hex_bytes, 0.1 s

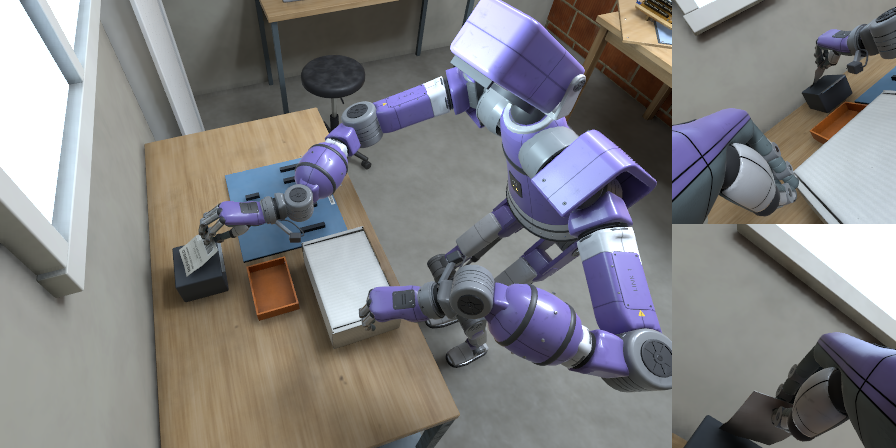R -308 796 583, -76 60 -24, -57 -80 -18, 0, tips 15 43 123, 21 52 125, 4 57 125, -12 53 121. L 59 792 390, -28 95 11, 96 28 0, 0, tips 14 -42 124, 21 -51 126, 4 -50 125, -13 -50 122. Base. Camera 938, -2 79 62, 100 2 0

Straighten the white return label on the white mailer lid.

7FF8887C77837FF800FFF800800800800800800800800800800800800800800800800800800FF1800800800800800800800800800800800800800800800
